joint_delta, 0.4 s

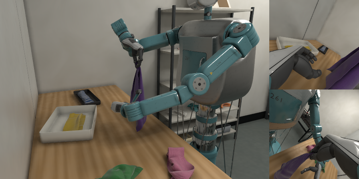R joints 75 23 -51 91 103 -92 -44, 429 -43 353, -3 8 -100, -34 94 9, 0, tips 11 41 125, 21 45 124, 5 51 125. L joints 52 0 -19 31 89 -76 -23, 519 -15 150, -57 -73 -38, -79 62 0, 35, tips 15 -22 124, 21 -72 125, 4 -72 125. Torso joints 366. Base. Camera 839 913 532, -36 -89 -29, -92 38 -2

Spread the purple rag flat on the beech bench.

R500499500500500500500500t507529487i497485492m500490495 L429485446612504565554501t500500500i500501500m500500500 B500500500
